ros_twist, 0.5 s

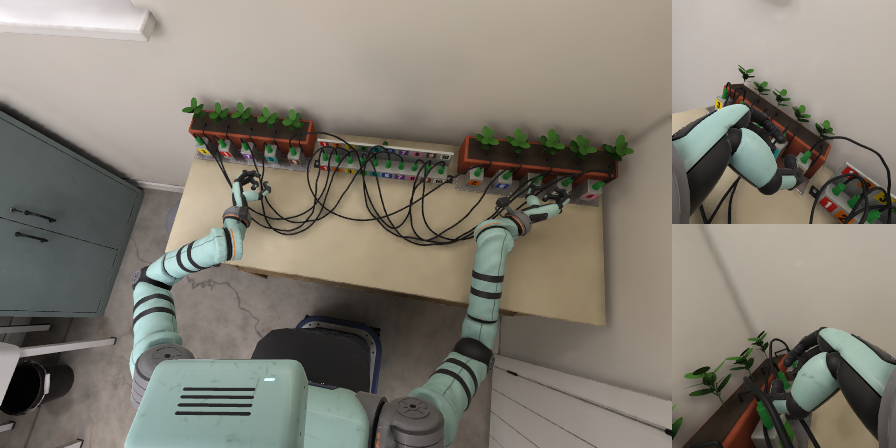R 637 -523 125, 95 -20 -25, -15 -96 22, 11, tips 14 23 90, 14 56 91, 5 36 62. L 545 174 176, 72 -57 -39, -60 -80 5, 10, tips 14 -23 90, 15 -56 92, 5 -36 62. Base. Camera 250 -143 940, 25 15 -96, 17 -98 -10

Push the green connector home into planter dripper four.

right_twist: {linear: {x: 0.065, y: 0.007, z: -0.002}, angular: {x: 0.03, y: -0.01, z: 0.01}}
right_gripper: {position: 0.011}
right_thumb: {thumb_x: 0.000, thumb_y: 0.000, thumb_z: 0.000}
right_index: {index_x: 0.000, index_y: 0.000, index_z: 0.000}
right_middle: {middle_x: 0.000, middle_y: 0.000, middle_z: 0.000}
left_twist: {linear: {x: 0.000, y: 0.000, z: 0.000}, angular: {x: 0.00, y: 0.00, z: 0.00}}
left_gripper: {position: 0.010}
left_thumb: {thumb_x: 0.000, thumb_y: 0.000, thumb_z: 0.000}
left_index: {index_x: 0.000, index_y: 0.000, index_z: 0.000}
left_middle: {middle_x: 0.000, middle_y: 0.000, middle_z: 0.000}
cmd_vel: {linear: {x: 0.000, y: 0.000}, angular: {z: 0.000}}
